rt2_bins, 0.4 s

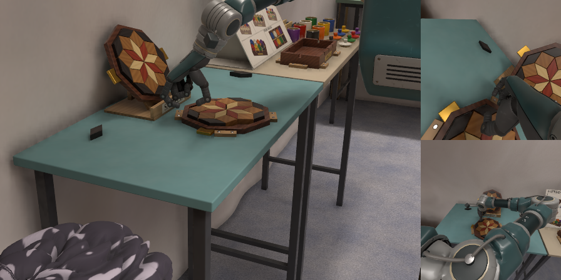R 517 -76 37, -15 -2 -99, 94 32 -15, 23, tips 17 20 108, 17 73 108, 6 43 68, -10 40 60, -22 41 53. Base. Camera -24 1041 479, 37 -85 -39, -92 -40 1

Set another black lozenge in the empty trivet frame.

0 164 176 130 130 116 87 189 128 128 127 128 128 128 128 129 130 128 128 129 129 126 131 128 128 128
